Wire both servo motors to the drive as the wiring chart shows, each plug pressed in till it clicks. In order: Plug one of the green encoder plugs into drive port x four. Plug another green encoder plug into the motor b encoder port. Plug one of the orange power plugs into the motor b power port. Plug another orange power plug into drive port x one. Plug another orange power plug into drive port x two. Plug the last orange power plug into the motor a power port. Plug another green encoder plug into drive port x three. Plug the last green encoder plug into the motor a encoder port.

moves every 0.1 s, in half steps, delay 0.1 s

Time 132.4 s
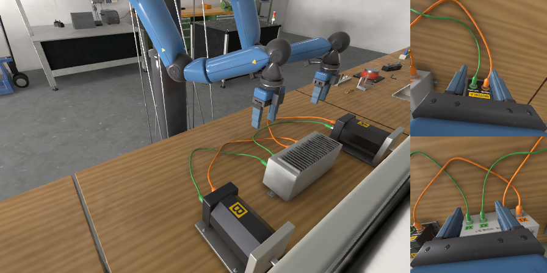C535 R552598412501600500580500559069e480561440 L622601463501600500580500559056e556565503

R500500502502500502500
L500500500500500500500
hold
hold
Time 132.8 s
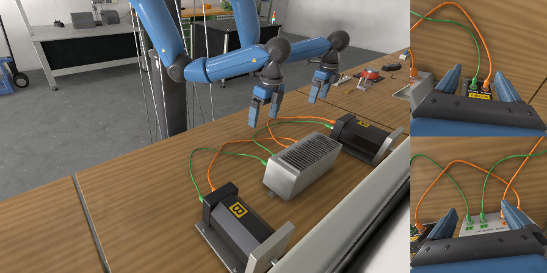C535 R552597413500600500581500559094e481561441 L622601464500600500580500559080e556565503

hold
hold
hold
hold
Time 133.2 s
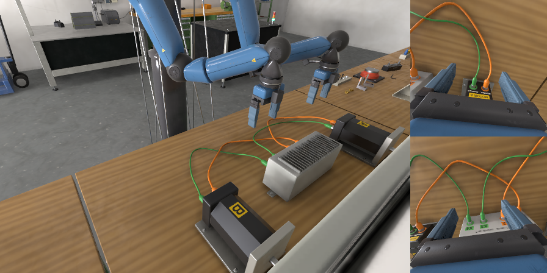C535 R552597413500600500580500559094e481561441 L622601464500600500580500559094e556565503

hold
hold
hold
hold
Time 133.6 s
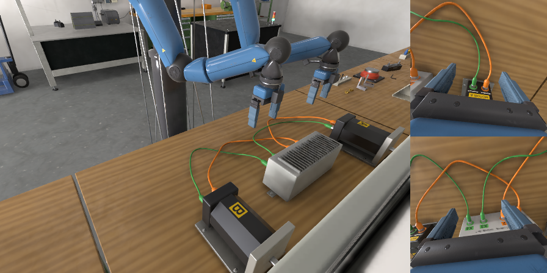C535 R552597413500600500580500559094e481561441 L622601464500600500580500559094e556565503

hold
hold
hold
hold
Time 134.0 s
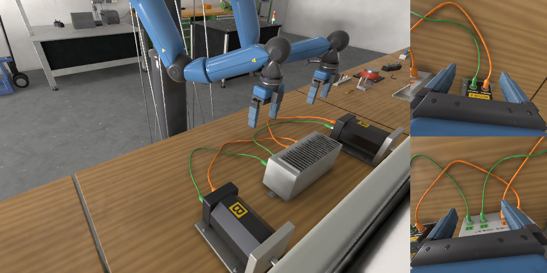C535 R552597413500600500580500559094e481561441 L622601464500600500580500559094e556565503

done
